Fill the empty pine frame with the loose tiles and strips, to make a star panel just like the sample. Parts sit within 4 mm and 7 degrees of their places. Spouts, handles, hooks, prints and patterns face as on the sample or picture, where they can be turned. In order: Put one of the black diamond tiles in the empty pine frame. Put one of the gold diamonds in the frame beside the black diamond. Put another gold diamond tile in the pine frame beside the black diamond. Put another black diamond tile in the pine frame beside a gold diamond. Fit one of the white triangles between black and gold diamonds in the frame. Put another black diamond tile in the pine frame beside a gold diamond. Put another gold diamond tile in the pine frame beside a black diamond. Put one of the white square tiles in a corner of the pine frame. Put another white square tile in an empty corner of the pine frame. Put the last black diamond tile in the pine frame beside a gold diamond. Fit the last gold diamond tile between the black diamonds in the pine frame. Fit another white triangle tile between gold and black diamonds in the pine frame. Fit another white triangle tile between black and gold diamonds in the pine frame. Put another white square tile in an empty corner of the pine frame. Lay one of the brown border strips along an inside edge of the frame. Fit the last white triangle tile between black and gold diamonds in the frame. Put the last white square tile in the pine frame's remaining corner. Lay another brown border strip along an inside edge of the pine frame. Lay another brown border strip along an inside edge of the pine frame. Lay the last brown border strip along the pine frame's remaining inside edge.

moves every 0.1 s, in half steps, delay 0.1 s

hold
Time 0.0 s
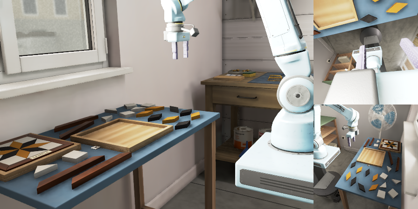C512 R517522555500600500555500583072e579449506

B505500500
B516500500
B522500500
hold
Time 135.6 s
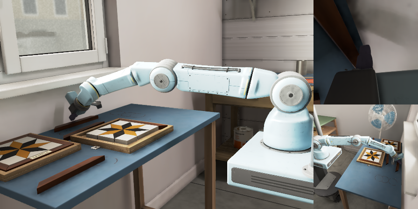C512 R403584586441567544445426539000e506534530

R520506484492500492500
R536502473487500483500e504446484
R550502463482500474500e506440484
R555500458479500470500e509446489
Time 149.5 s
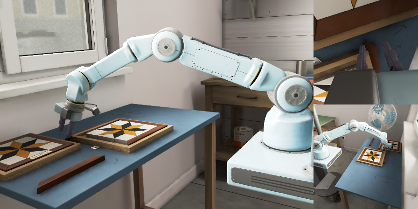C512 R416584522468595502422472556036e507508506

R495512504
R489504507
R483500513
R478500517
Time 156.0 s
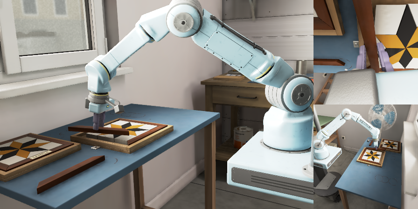C512 R445576512484598508543500590024e520487480

R510510483500526500500
R504510491500516500500
R503506495500508500500
hold
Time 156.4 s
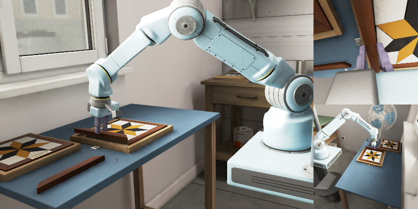C512 R447578509485598510555500583024e520488475

hold
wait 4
R500502500
R501508502500502500500
R501512502
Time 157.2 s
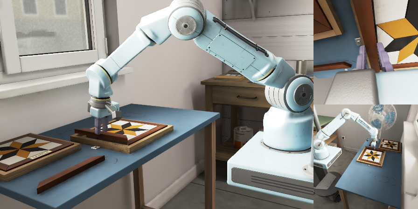C512 R447578510485598510556500583024e519488475

R500510500498502501500
R503506503
R506502507
R504500505502500501500
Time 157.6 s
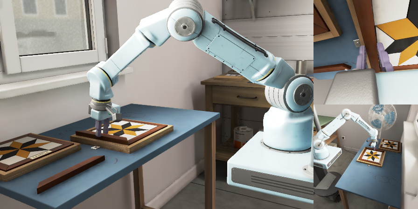C512 R448580510485598509557501582024e519488476

R501502502503500503500
R500502500503500503500
R498502501
R498504501499500498500
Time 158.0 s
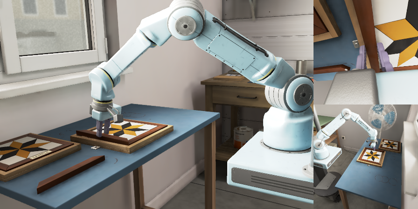C512 R447580510483598511557500582024e519488475

R500508500497500497500
R500510500
R499508498499500498510
R499504498499500498505
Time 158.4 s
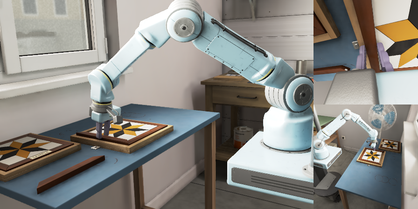C512 R447582510485598510557500582027e518490476

hold
R500500500
hold
hold
R500492500
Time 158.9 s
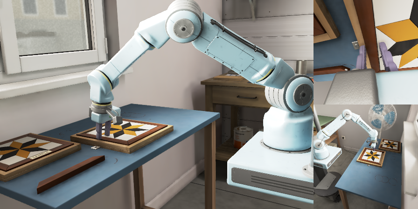C512 R447582510485598510557500582029e518490476

R500484500500502500500
R496478493500510500500
R493478481499522498506
R489482468497530497500
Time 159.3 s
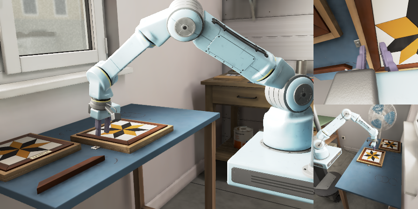C512 R447578508487599511563500577030e519489474

R487488460497534497500
R485494454497536497500
R484498450497536497500
R485500452497536497500
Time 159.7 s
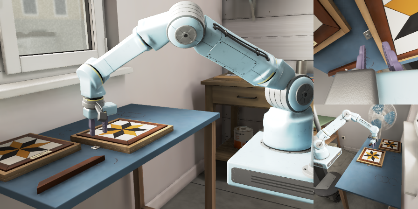C512 R443576497493599511584500555035e518494466

R487502452495538497500
R487502454496536499500
R487500454496536499500
R487500452496536499500e493532473
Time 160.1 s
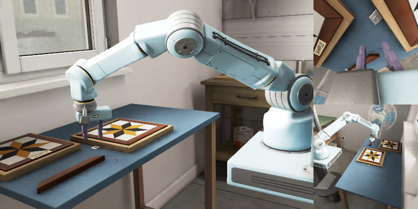C512 R440576488496599510594500533035e517500461

R487500452496536499500
R487502452496536499500
R487500454496536499500
R490502455496536499500
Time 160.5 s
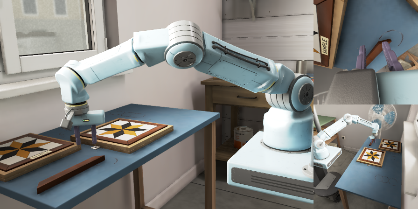C512 R438576478499600508600500505035e515507456

R489500453496536499500
R489500453496536501500
R489502453496536501500
R489504453496536501500
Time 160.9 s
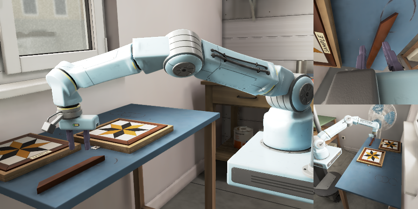C512 R435576467501600505597500477035e514512453

R490506455496536501500
R493512458496536501500
R495518466494534502500
R496522476496526501500
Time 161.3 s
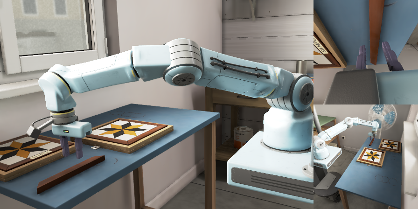C512 R433579458501600501587500451035e514518451

R497518488499518502500
R499512496
R502504499500502500500
hold
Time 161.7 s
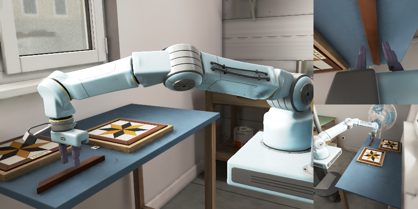C512 R433582457500600501583500444035e514519450

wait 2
R501508502
R501518502
R502520499
R504516499500500500486
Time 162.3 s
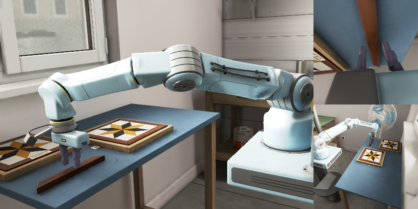C512 R433584457500600501583500444035e514520449

R504510499
R503504497
hold
R502500499500500500493
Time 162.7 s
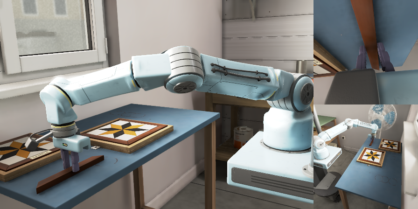C512 R434586457500600501583500444025e514521448

hold
R500500500
hold
hold
R500492500
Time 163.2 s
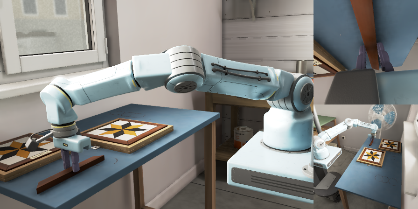C512 R434586457500600501583500444024e514520448

R500480500
R500468500
R500462500500498500500
R500464506500488500500e502484506
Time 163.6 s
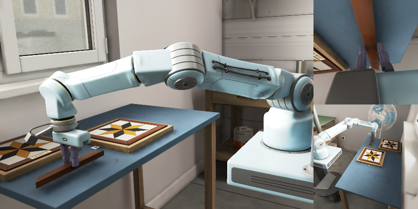C512 R434580457500600501583500445024e515517449

R498474515500478500500e500488508
R498482523500468500500
R500488531500464500500
R500494537500462500500
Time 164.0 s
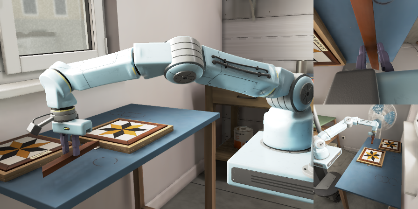C512 R434575461500600501593500465024e515514452

R500498539500462500500
R500500539500462500500
R502500539500462500500
R502500539500462500500
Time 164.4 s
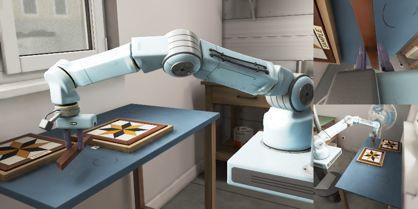C512 R434575470500600500600500493024e514510457

R503500541500460500500
R502500537500462500500
R502498537500462500500
R502498539500462500500
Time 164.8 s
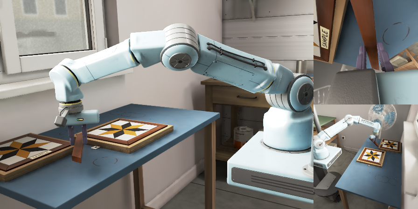C512 R435575478500600500597500523024e513506462

R503500541500462500500
R504500538500462500500
R504500538500462500500
R504498538500462500500
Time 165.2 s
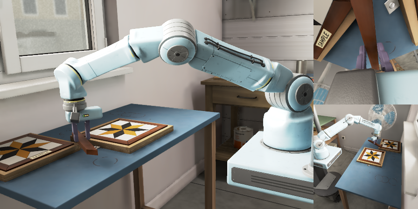C512 R436575487500600500586500551024e512503469

R504498538500462500500
R503500541500460500500e497494526
R505500540500462500500
R505500540500462500500
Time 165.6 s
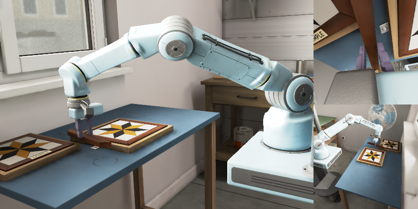C512 R437575496500600500568500574024e512501475

R505498540500462500500
R505500542500462500500
R507500540500462500500
R505500540500462500500
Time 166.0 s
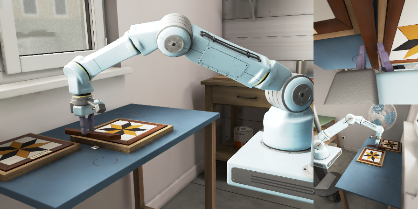C512 R438575505500600500543500590024e512499482

R505498542500462500500
R505498542501462502500
R507500542501462502500
R505500542500462500500
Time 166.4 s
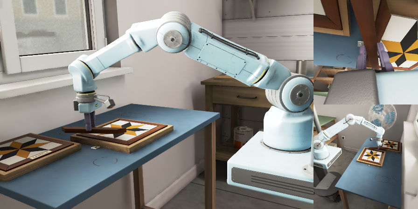C512 R439575514500600500515500599024e512497490

R505500542500462500500
R506500544500462500500
R507500542500462500500
R506498544500462500500
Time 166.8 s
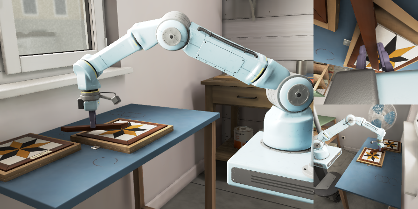C512 R440575523500600500485500599024e512496498

R506498544500462500500
R506500546500460500500
R506500546501460502500e502502529
R506498546501462502500e502502529
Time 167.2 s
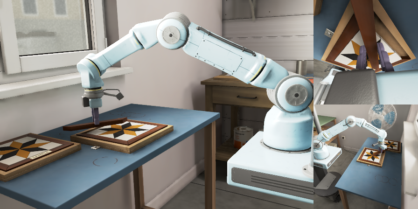C512 R442575533500600500457500590024e513496505

R506500544500462500500
R504502545500462500500
R504504545500462500500
R505506542500462500500
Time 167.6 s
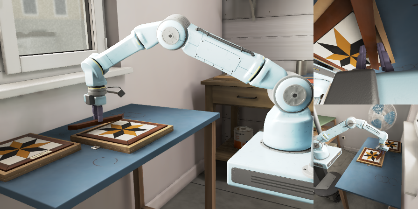C512 R443576544500600500430500571024e513497513

R506510536500462500500
R503510524501470502500
R502508514501482502500
R502506506500492500500
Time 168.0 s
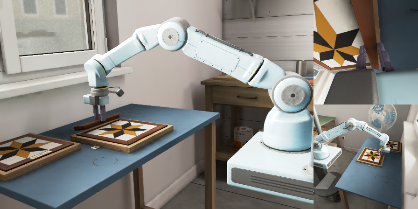C512 R444577549500600500418500557024e514499518

hold
hold
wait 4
R500502500
R500506500
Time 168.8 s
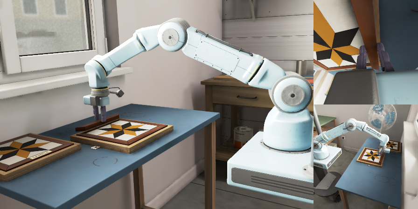C512 R444578549500600500417500556024e514499518

R500510500502500501500
R498512501
R502508499
R506506498
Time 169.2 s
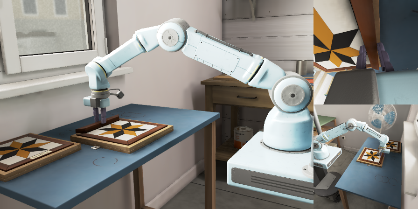C512 R444580549500600501417499556024e513499518

R507500496498500501500
R503500497497500503500
R502502499497500503500
R499502498
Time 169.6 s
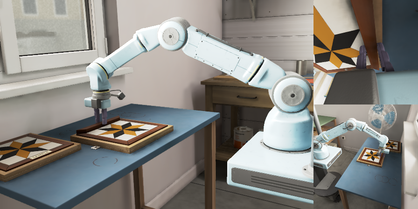C512 R445580548498600500417499556024e514498519

R499504498
R499508498501502498500
R500508500
R500508500501500498500
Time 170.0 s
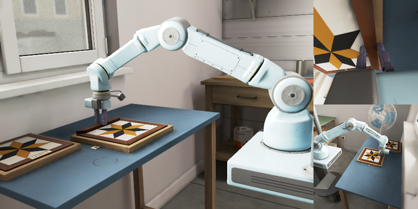C512 R444582548499600500417499556024e514499518

R501506502502500499510
R501504502500500500505
hold
hold
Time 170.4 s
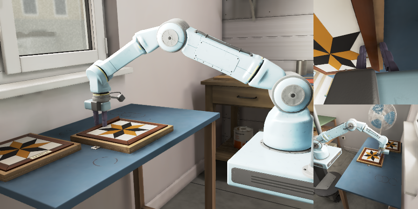C512 R445583548500600501417499556032e513500518

hold
hold
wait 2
R500500500500500500492
hold
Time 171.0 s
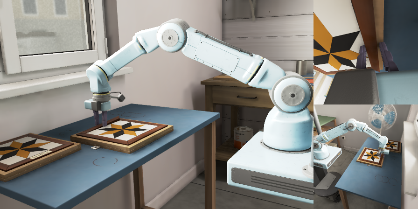C512 R445582548500600501417499556028e513500518

hold
R500500500500500500493
hold
hold
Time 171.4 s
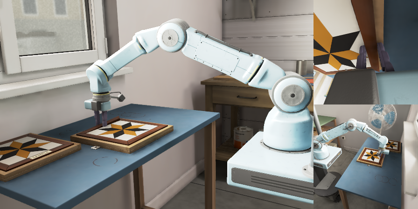C512 R445583548500600501417499556024e513500518

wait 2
R499500498
R499500496
R497500497
hold
R500500500497500503500
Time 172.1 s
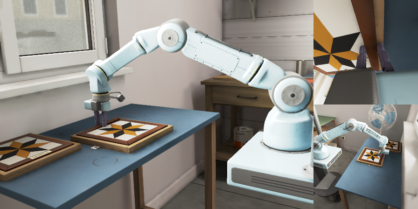C512 R444583548500600501417499556024e513500518

R500500500495500505500
R500500500495500504500
hold
hold
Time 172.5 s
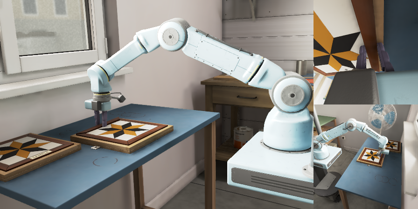C512 R444583548498600498417499556024e514499520

hold
R500500500499500502510
R502500499499500502505
hold
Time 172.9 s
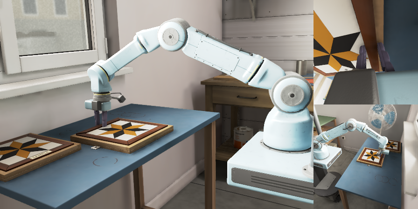C512 R444583548496600497417499556033e514498520

hold
hold
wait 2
R500494500
R504484499500500500540
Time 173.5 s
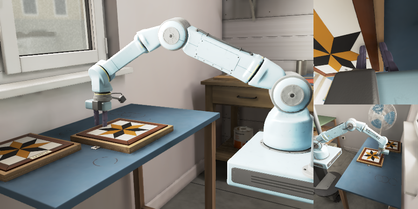C512 R445583548496600497417499556030e515498520

R521470494500500500540
R540460487500500500540
R561448479500500500533
R574444473
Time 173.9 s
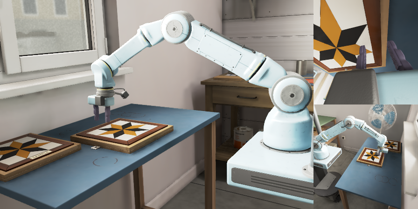C512 R451575546496600497417499556059e521487517

R580444474
R580448474e562426470
R580454474
R581458471
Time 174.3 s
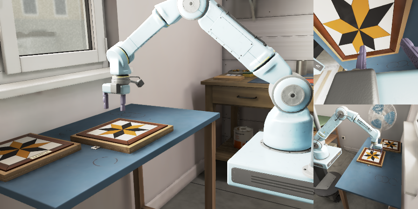C512 R468564540496600497417499556072e536470512

R582464473
R578470474
R561478479
R544486486
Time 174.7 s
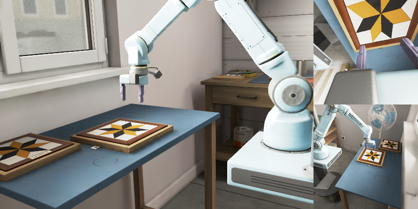C512 R485556534496600497417498556072e550459508

R523494492
hold
R500502500
hold
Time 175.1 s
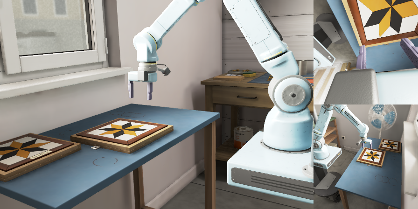C512 R489555533496600497417499556072e552458507

hold
hold
hold
hold
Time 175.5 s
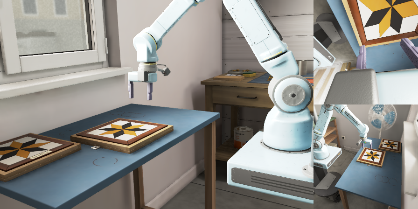C512 R490555533496600497417499556072e552458507

hold
hold
hold
hold
